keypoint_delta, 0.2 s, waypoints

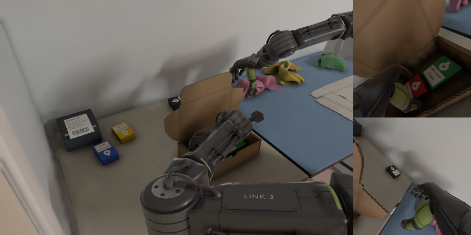R 213 486 853, -6 100 7, -60 -10 79, 72, tips 15 4 125, 21 91 125, 4 90 126, -13 91 122, -28 93 108. L 81 595 611, -1 100 1, 54 1 -84, 51, tips 15 -11 124, 21 -77 126, 5 -77 125, -12 -76 122, -28 -90 109. Base. Camera 616, -2 59 81, 100 3 0

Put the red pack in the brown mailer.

R500500500503500496497499503t500500500i500500500m500500500r500500500l500500500 L501500500501500497496500504t500503500i500497500m500497500r500497500l500497499 B500500500
